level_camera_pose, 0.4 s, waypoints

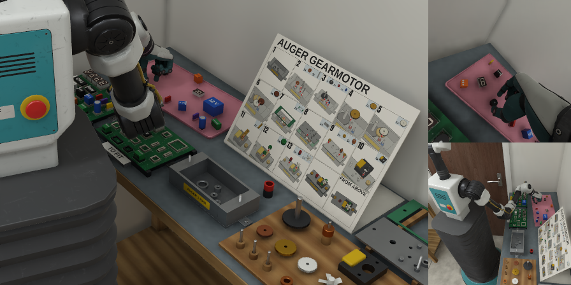R -107 1003 1688, 0 100 -1, 57 0 82, 14, tips 15 26 124, 15 67 125, 6 44 75, -10 40 66, -21 39 60. Base. Camera 1039, 4 58 81, 100 -6 0
R473751672500600499557500582014t500500500i500500500m500500500r500500500l500500500 B500500500

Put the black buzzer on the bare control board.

R473754672500600499558501581007t500505500i500496500
